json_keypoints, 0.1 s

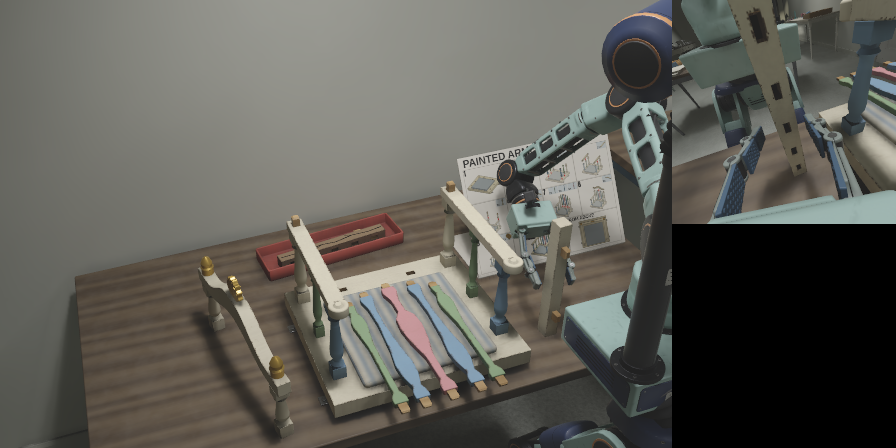R 300 58 88, -91 14 -40, 14 99 3, 66. Base. Camera -862 884 1169, 80 -23 -56, -31 -95 -5
{"arm": {"points": [408.7, 41.3, 135.0, 293.8, 15.6, 86.1, 305.9, 101.1, 89.0]}, "base": [0.0, 0.0, 0.000]}

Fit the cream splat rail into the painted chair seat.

{"arm": {"points": [409.3, 59.4, 132.2, 299.8, 17.8, 81.8, 300.1, 104.2, 83.9]}, "base": [0.0, 0.2, 0.000]}
